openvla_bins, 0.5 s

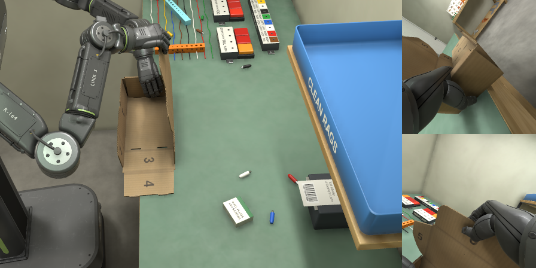R -108 -243 1212, 32 22 92, 86 -47 -19, 0, tips 14 34 103, 17 44 105, 4 41 102, -10 38 101, -23 42 92. L -164 -133 1454, 19 70 68, -13 -67 73, 10, tips 12 -28 104, 18 -50 104, 3 -51 105, -10 -52 102, -24 -52 92. Base. Camera 1835, 0 -69 -72

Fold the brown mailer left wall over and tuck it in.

128 128 128 128 128 128 0 128 128 128 128 128 128 128 128 128 128 128 128 128 128 128 128 130 130 119 130 128 0 129 124 126 128 129 127 128 129 128 128 128 128 128 128 128 128 128 128
